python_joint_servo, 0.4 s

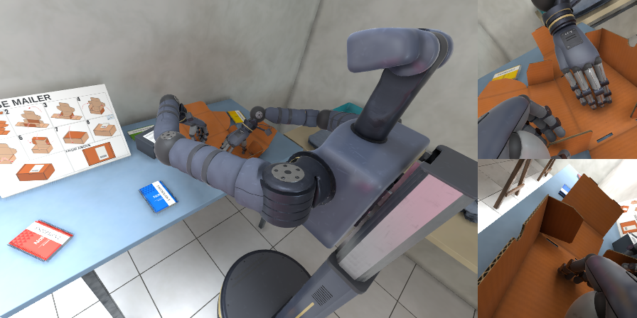R joints 59 34 -75 90 91 -56 -45, 508 -50 15, 2 3 -100, 2 100 3, 96, tips 15 -11 122, 21 105 124, 4 106 126, -13 107 121, -28 103 103. L joints 76 19 -82 48 116 -75 -61, 610 79 74, -20 -1 -98, -6 100 0, 17, tips 15 -33 123, 21 -65 124, 4 -67 125, -13 -66 122, -28 -68 109. Torso joints 669. Base. Camera -71 521 703, 52 -55 -65, -62 -77 15
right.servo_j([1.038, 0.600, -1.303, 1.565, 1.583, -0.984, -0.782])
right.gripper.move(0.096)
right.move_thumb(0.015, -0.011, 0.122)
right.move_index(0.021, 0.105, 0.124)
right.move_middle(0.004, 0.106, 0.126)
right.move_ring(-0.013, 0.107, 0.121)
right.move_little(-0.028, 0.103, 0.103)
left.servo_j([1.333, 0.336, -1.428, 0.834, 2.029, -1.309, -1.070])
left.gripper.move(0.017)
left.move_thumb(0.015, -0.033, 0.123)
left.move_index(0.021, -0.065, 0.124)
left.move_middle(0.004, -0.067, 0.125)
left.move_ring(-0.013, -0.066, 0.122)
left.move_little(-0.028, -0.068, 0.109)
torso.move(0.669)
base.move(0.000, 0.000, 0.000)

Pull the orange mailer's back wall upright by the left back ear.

right.servo_j([1.026, 0.586, -1.325, 1.530, 1.565, -0.988, -0.779])
right.gripper.move(0.087)
right.move_thumb(0.020, -0.008, 0.123)
right.move_middle(0.003, 0.093, 0.128)
right.move_ring(-0.013, 0.107, 0.122)
right.move_little(-0.028, 0.104, 0.102)
left.servo_j([1.333, 0.321, -1.427, 0.804, 2.031, -1.319, -1.081])
left.move_thumb(0.015, -0.032, 0.124)
left.move_index(0.021, -0.062, 0.126)
left.move_middle(0.004, -0.063, 0.125)
left.move_ring(-0.013, -0.061, 0.122)
left.move_little(-0.028, -0.062, 0.109)
torso.move(0.667)
